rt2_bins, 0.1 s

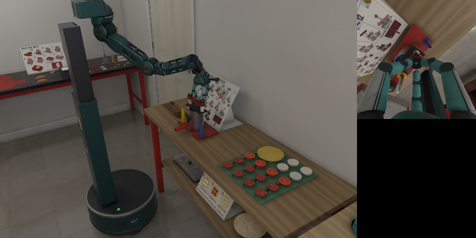R 477 -421 240, -1 0 -100, -98 -18 1, 22, tips 0 -19 152, 17 10 152, -17 10 153. Base. Camera -345 -1714 906, 40 79 -46, 88 -48 -5

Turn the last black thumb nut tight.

0 128 128 128 128 128 154 216 128 128 128 128 128 128 128 128 128 128 128 128
